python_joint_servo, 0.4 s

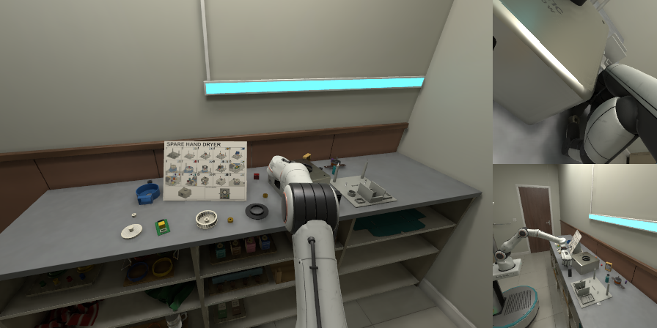R joints 15 43 70 -66 77 60, 701 -315 -1, -17 -7 -98, 17 -98 5, 3, tips 24 48 154, 26 83 156, 9 62 97, -14 57 86, -30 57 78. Torso joints 413. Base. Camera 31 134 649, 86 -21 -47, -24 -97 0
arm.servo_j([0.257, 0.742, 1.229, -1.159, 1.342, 1.042])
arm.gripper.move(0.003)
arm.move_thumb(0.024, 0.048, 0.154)
arm.move_index(0.026, 0.083, 0.156)
arm.move_middle(0.009, 0.062, 0.097)
arm.move_ring(-0.014, 0.057, 0.086)
arm.move_little(-0.030, 0.057, 0.078)
torso.move(0.413)
base.move(0.000, 0.000, 0.000)

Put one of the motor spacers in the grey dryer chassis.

arm.servo_j([0.258, 0.731, 1.216, -1.158, 1.366, 1.012])
arm.gripper.move(0.000)
arm.move_thumb(0.025, 0.051, 0.153)
arm.move_index(0.027, 0.079, 0.155)
arm.move_middle(0.009, 0.063, 0.090)
arm.move_ring(-0.015, 0.059, 0.081)
arm.move_little(-0.030, 0.058, 0.073)
